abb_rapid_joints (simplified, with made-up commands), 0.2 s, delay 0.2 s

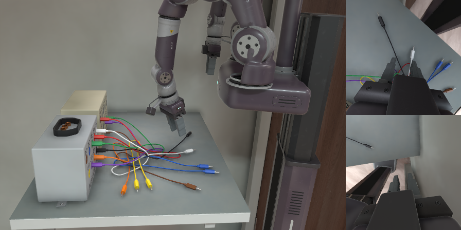R joints 44 1 20 148 12 11 -74, 198 -311 233, 4 2 -100, 30 -96 -1, 25. L joints -18 21 59 93 47 23 -165, 280 47 86, -24 -23 -94, -68 73 0, 42. Torso joints 857. Base. Camera 131 1083 524, 15 -93 -34, -98 -17 4
T_ROB_R: MoveAbsJ [44.2,1.2,19.7,147.8,12.4,10.6,-73.6], v10, fine, tool0;
T_ROB_R: g_MoveTo 24.9;
T_ROB_L: MoveAbsJ [-18.4,21.4,58.6,93.1,47.3,23.2,-165.1], v10, fine, tool0;
T_ROB_L: g_MoveTo 41.8;
Set_torso [857.4];
Set_base [0.0,0.0,0.0];

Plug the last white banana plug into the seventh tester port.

T_ROB_R: MoveAbsJ [44.2,1.2,19.7,147.8,12.2,10.6,-73.3], v10, fine, tool0;
T_ROB_L: MoveAbsJ [-16.8,16.3,78.0,80.7,50.3,24.0,-170.7], v400, fine, tool0;
Set_base [0.1,0.0,0.0];
